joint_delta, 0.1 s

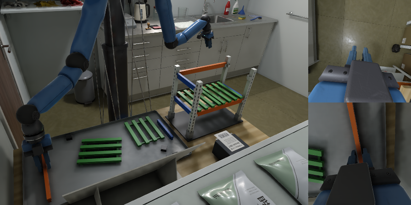R joints 63 35 48 11 -73 -48, 386 -718 29, 25 -7 -97, -29 -96 0, 22. L joints 77 12 109 1 -98 -5, 192 690 173, 10 37 -92, 95 -31 -2, 22. Torso joints 774. Base. Camera 1064 -825 730, -57 60 -56, 70 71 5

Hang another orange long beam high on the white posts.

R498505479495515500478 B500500500
